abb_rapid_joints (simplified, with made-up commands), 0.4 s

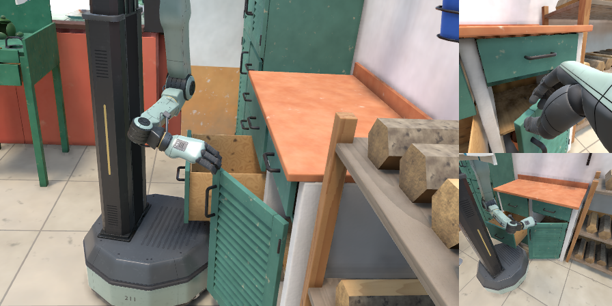R joints 97 -19 106 67 -100 -52, 277 -182 696, 54 47 -70, 81 -50 29, 27, tips 19 33 149, 27 79 150, 5 80 150, -16 80 145. Torso joints 542. Camera 491 -1438 1364, -11 89 -44, 99 15 6
MoveAbsJ [97.3,-18.7,106.5,66.6,-100.0,-51.6], v10, fine, tool0;
g_MoveTo 27.2;
Set_thumb [19.1,33.2,148.5];
Set_index [27.3,79.3,149.9];
Set_middle [5.2,79.7,149.5];
Set_ring [-16.5,80.3,145.3];
Set_torso [541.8];

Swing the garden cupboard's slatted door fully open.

MoveAbsJ [88.6,-23.9,113.5,66.8,-95.4,-56.4], v150, fine, tool0;
g_MoveTo 27.4;
Set_thumb [19.0,33.4,148.7];
Set_index [27.4,79.1,149.9];
Set_middle [5.2,79.5,149.5];
Set_ring [-16.5,80.7,145.3];
